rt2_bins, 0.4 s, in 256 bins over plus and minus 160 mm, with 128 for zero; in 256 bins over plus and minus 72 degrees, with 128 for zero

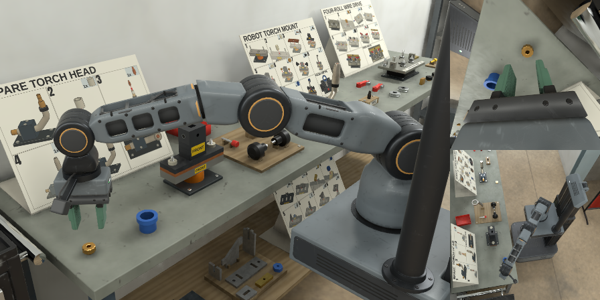R 449 502 77, 0 0 -100, 67 74 0, 39. Base. Camera -273 878 616, 61 -65 -45, -73 -69 1

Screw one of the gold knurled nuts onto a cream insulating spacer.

0 127 131 121 128 128 128 150 128 128 128
